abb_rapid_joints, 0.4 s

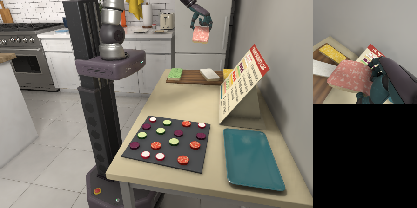R joints -67 13 -12 105 -35 40 67, 381 366 335, 0 0 -100, 98 22 0, 40, tips 16 11 115, 16 87 122, 6 44 72, -10 40 64, -21 39 58. Torso joints 767. Base. Camera 683 -800 522, -40 78 -47, 90 44 -4
MoveAbsJ [-66.8,12.9,-11.5,104.7,-35.4,39.9,66.8], vmax, fine, tool0;
g_MoveTo 39.8;
Set_thumb [15.6,10.5,114.9];
Set_index [15.6,87.1,122.2];
Set_middle [6.1,43.6,72.3];
Set_ring [-9.6,40.1,64.2];
Set_little [-21.5,38.9,57.9];
Set_torso [767.0];
Set_base [0.0,0.0,0.0];

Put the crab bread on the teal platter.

MoveAbsJ [-53.1,7.9,-14.7,110.7,-27.4,30.7,46.7], vmax, fine, tool0;
g_MoveTo 38.8;
Set_thumb [15.4,11.1,114.8];
Set_index [15.6,86.0,122.2];
Set_middle [6.1,43.6,72.2];
Set_ring [-9.6,40.2,64.1];
Set_little [-21.3,38.9,57.8];
Set_base [-0.1,-0.2,0.0];
